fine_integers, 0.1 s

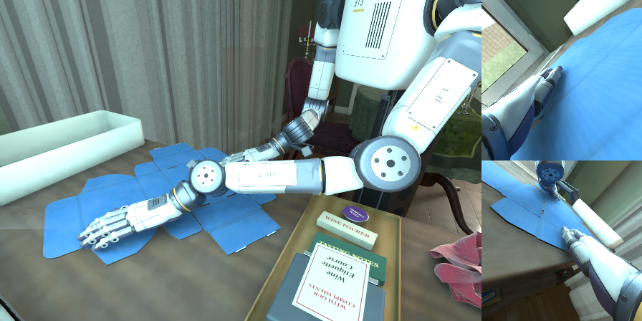R 428 -15 686, 33 1 -94, 94 2 33, 30, tips 55 104 74, 27 144 96, 3 154 101, -18 145 97, -40 124 84. L 729 138 683, 36 1 -93, -93 -1 -36, 30, tips 56 -104 74, 27 -144 96, 3 -154 101, -18 -144 98, -40 -123 85. Camera 632 576 1099, -26 -84 -47, -96 29 2
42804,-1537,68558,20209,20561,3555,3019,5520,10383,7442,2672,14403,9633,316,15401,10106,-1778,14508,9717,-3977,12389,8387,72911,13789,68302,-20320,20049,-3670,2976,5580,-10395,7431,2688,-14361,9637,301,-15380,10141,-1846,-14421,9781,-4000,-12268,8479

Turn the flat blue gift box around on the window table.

41286,-240,67944,20685,20328,3227,1545,5551,10353,7509,2680,14299,9760,614,14610,10957,-1716,14382,9894,-3977,12289,8487,72727,12001,66974,-19277,21856,-3482,1476,5565,-10401,7432,2497,-14139,9874,898,-14153,11337,-1349,-13665,10435,-4003,-12275,8464
